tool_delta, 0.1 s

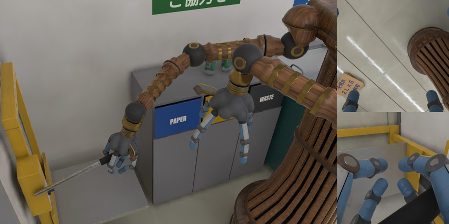R -192 1020 901, -32 94 -16, -88 -23 42, 30, tips 0 -25 179, 25 0 179, 0 25 178, -25 0 179. L 191 681 748, -10 99 3, -48 -8 88, 195, tips 0 110 179, 110 0 179, 0 -110 179, -110 0 179. Camera 1951, 2 62 78, 100 -3 0

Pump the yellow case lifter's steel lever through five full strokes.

R479482551495505500501t500500499i500500500m500500500r500500500 L500500501
